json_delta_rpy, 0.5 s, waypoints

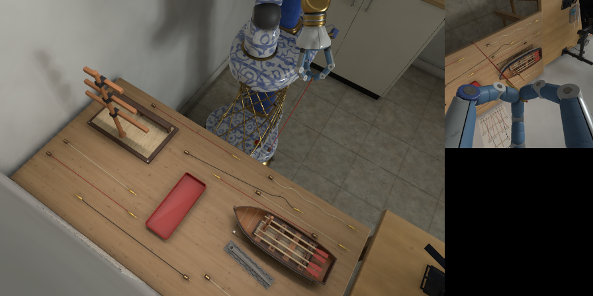R 377 303 460, 39 41 -82, 64 53 56, 4, tips 0 -9 130, 10 4 133, -10 4 133. Base. Camera 1037 388 1152, -42 -22 -88, -55 83 6

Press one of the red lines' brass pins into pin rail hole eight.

{"arm": {"position": {"x": 0.0, "y": -0.1, "z": 0.1}, "grip": 0.00, "thumb": {"thumb_x": 0.0, "thumb_y": 0.4, "thumb_z": 0.0}, "index": {"index_x": -7.9, "index_y": -1.4, "index_z": -5.1}, "middle": {"middle_x": 9.0, "middle_y": -1.0, "middle_z": -6.0}}, "base": {"forward": -0.1, "left": 0.1, "turn_left": 0.0}}
